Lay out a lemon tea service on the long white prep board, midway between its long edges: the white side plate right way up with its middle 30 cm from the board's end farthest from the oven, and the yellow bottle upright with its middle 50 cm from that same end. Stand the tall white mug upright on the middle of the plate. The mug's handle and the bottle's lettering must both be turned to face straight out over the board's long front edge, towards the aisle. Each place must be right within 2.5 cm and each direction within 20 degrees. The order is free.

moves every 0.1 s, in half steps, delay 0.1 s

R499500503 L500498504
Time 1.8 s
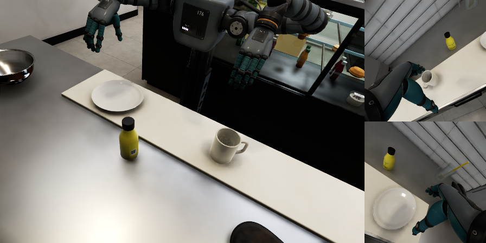C544 R448591431500600500452500412096t515488623i521606624m504606625r487607622l472604602e426571504 L555582393500600500548500588096t515512623i521394624m504394625r487393622l472396602e624552446

R490518503499500498500
R478544506498500497500
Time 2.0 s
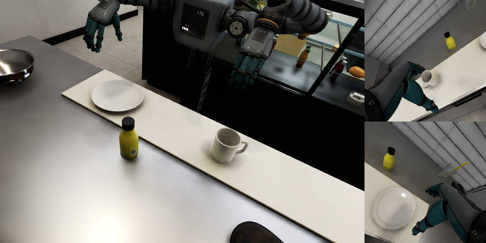C544 R447591431500600500452500412096t515488623i521606624m504606625r487607622l472604602e426571504 L555582393500600500548500588096t515512623i521394624m504394625r487393622l472396602e624552446

R461572509496498493500 L499500503
R447594508494498490500
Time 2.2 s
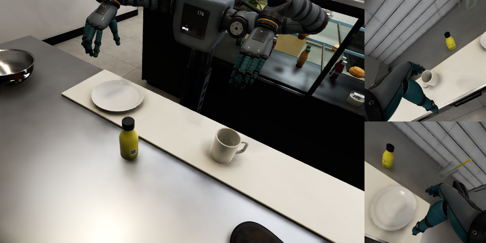C544 R444598431502600499452500412096t515488623i521606624m504606625r487607622l472604602e425574507 L555582393500600500548500588096t515512623i521394624m504394625r487393622l472396602e624552446

R442606508494498490500
R443608510494498490500
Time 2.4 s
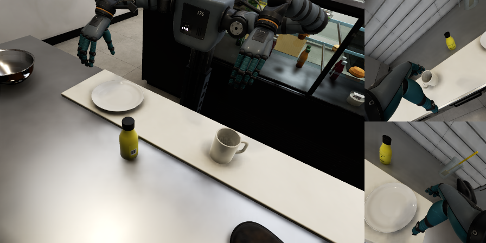C544 R438609431506600497453501412096t515488623i521606624m504606625r487607622l472604602e423579514 L555582393500600500548500588096t515512623i521394624m504394625r487393622l472396602e624552446

R449594508495500491500
R462574506496500493500
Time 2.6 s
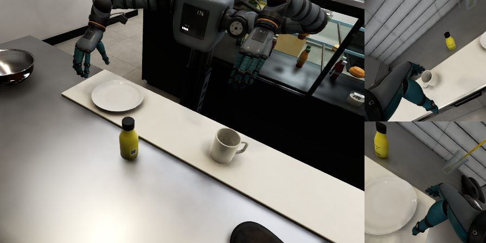C544 R432621432510599496454501411096t515488623i521606624m504606625r487607622l472604602e423584520 L555582393500600500548500588096t515512623i521394624m504394625r487393622l472396602e624552446

R477548504
R490518503
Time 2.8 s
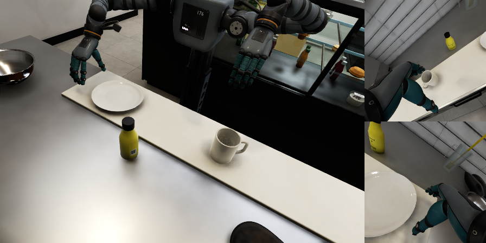C544 R429628432513599495454501411096t515488623i521606624m504606625r487607622l472604602e423586523 L555582393500600500548500588096t515512623i521394624m504394625r487393622l472396602e624552446

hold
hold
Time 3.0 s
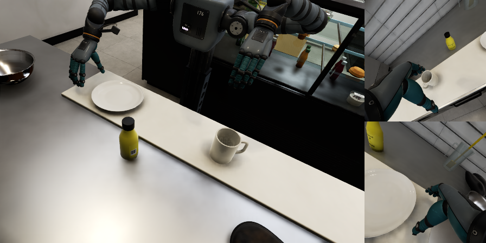C544 R428629432513599495454501411096t515488623i521606624m504606625r487607622l472604602e423587524 L555582393500600500548500588096t515512623i521394624m504394625r487393622l472396602e624552446

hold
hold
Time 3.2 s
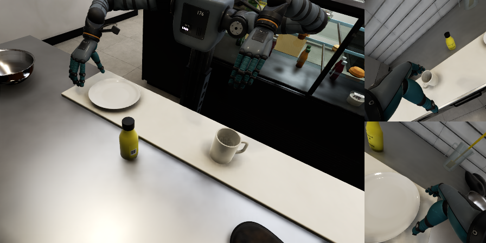C544 R428629432513599495454501411096t515488623i521606624m504606625r487607622l472604602e423587524 L555582393500600500548500588096t515512623i521394624m504394625r487393622l472396602e624552446

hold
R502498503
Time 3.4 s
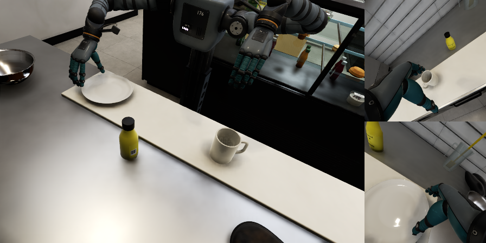C544 R428629432512599495454501411096t515488623i521606624m504606625r487607622l472604602e423587524 L555582393500600500548500588096t515512623i521394624m504394625r487393622l472396602e624552446

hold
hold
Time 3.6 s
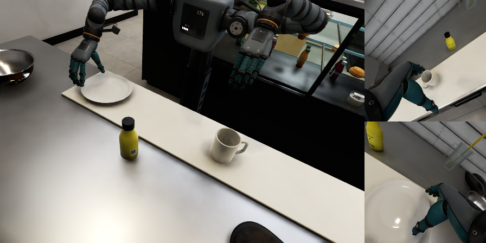C544 R428629432512599495454501411096t515488623i521606624m504606625r487607622l472604602e423587524 L555582393500600500548500588096t515512623i521394624m504394625r487393622l472396602e624552446

R499498505
R481500523500504500500
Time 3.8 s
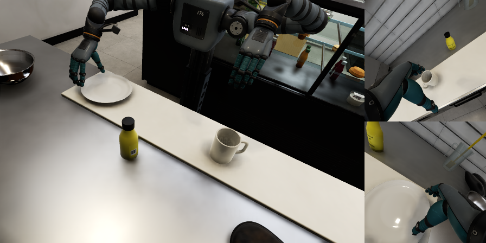C544 R428629432512599495454501411096t515488623i521606624m504606625r487607622l472604602e423587524 L555582393500600500548500588096t515512623i521394624m504394625r487393622l472396602e624552446

R463506544500508500500
R452516557499510498500
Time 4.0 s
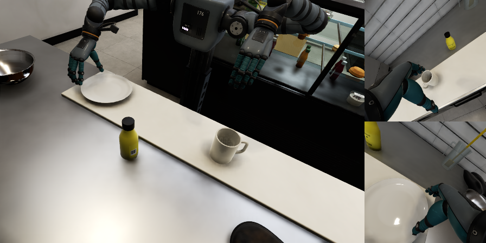C544 R425629435512599494452501412096t515488623i521606624m504606625r487607622l472604602e423586526 L555583393500600500548500588096t515512623i521394624m504394625r487393622l472396602e624552446

R455526554499510498500
R478534531
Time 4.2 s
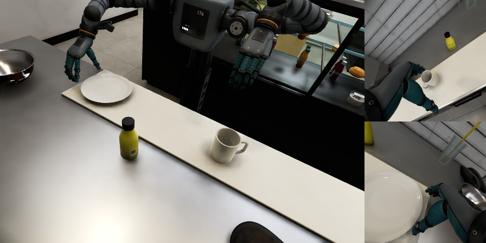C544 R419631442513599493449501414096t515488623i521606624m504606625r487607622l472604602e423585532 L555582393500600500548500588096t515512623i521394624m504394625r487393622l472396602e624552446

R506538503
R524526486
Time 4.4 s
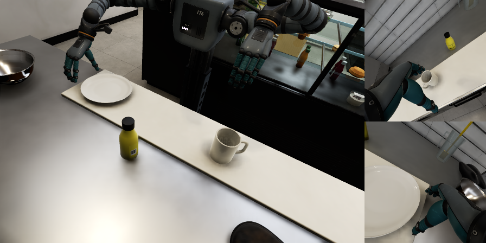C544 R418635444513599493447501415096t515488623i521606624m504606625r487607622l472604602e424585536 L555582393500600500548500588096t515512623i521394624m504394625r487393622l472396602e624552446

R534510483
R545502479
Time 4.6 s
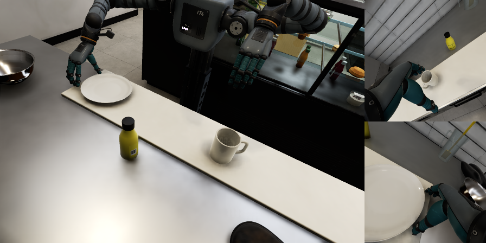C544 R421638442513599493447501415096t515488623i521606624m504606625r487607622l472604602e424587534 L555582393500600500548500588096t515512623i521394624m504394625r487393622l472396602e624552446

R556500473
R562498467
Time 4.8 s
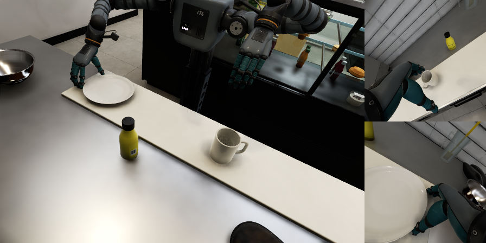C544 R426638439513599493447501415096t515488623i521606624m504606625r487607622l472604602e424588532 L555582393500600500548500588096t515512623i521394624m504394625r487393622l472396602e624552446

R562498464
R565500465t501500500
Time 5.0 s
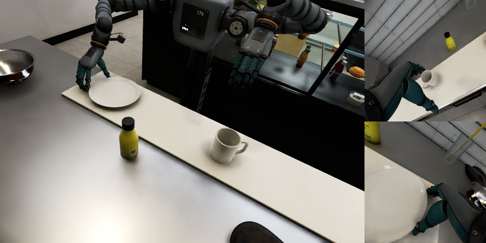C544 R433638435513599493447501415096t515488623i521606624m504606625r487607622l472604602e424590527 L555582393500600500548500588096t515512623i521394624m504394625r487393622l472396602e624552446

R563500466
R563498466
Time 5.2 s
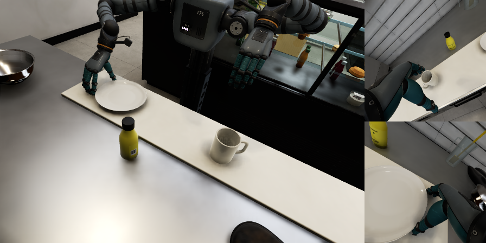C544 R440638431513599493447501415096t515488623i521606624m504606625r487607622l472604602e424592521 L555582393500600500548500588096t515512623i521394624m504394625r487393622l472396602e624552446

R563498466
R562500467
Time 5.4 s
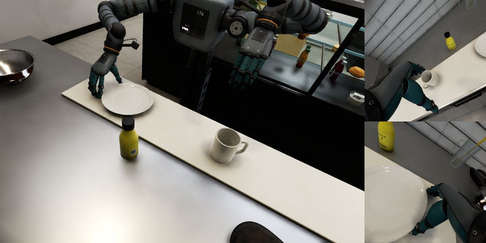C544 R449638426513599493447501415096t515487623i521606624m504606625r487607622l472604602e427595512 L555582393500600500548500588096t515512623i521394624m504394625r487393622l472396602e624552446

R560500468
R554498474
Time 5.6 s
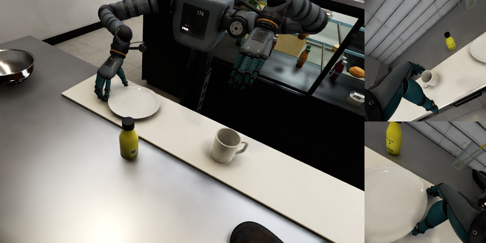C544 R456638422513599493447501415096t515487623i521606624m504606625r487607622l472604602e429596506 L555582393500600500548500588096t515512623i521394624m504394625r487393622l472396602e624552446

R542498481i501499500
R522500490
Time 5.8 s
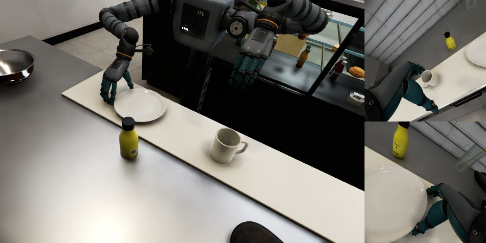C544 R460638421513599494447501415096t515487623i521606624m504606625r487607622l472604602e430597503 L555583393500600500548500588096t515512623i521394624m504394625r487393622l472396602e624552446

R506500499
Ri500501500
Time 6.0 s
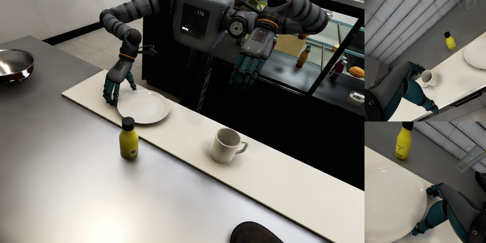C544 R461638419512599494447501415096t515487623i521605624m504606625r487607622l472604602e431597501 L555583393500600500548500588096t515512623i521394624m504394625r487393622l472396602e624552446

R499498503
hold
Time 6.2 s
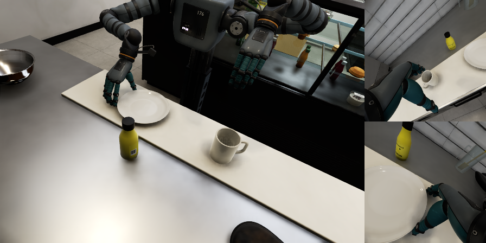C544 R461638420512599493447501415096t515487623i522606624m504606625r487607622l472604602e431597501 L555582393500600500548500588096t515512623i521394624m504394625r487393622l472396602e624552446

hold
R499500503
R498500504
hold
